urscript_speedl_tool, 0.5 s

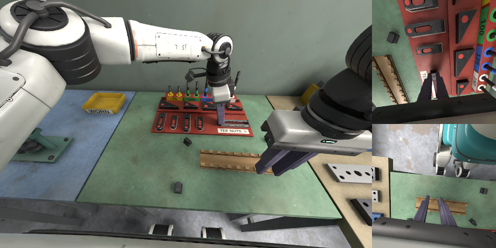R 201 295 121, 0 100 0, -99 0 11, 30. L 139 354 346, 24 97 -2, 6 0 100, 12. Base. Head 3 48. Camera 392, 0 74 67, 100 0 0

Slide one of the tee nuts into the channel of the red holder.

speedl(in_tool([0.000, 0.000, 0.000, 0.00, 0.00, 0.00]), a=5) # right
rq_move(196) # right
speedl(in_tool([-0.032, 0.000, 0.008, 0.00, 0.00, 0.00]), a=5) # left
rq_move(255) # left
set_base([0.000, 0.000, 0.000])
set_head([0.00, 0.00])
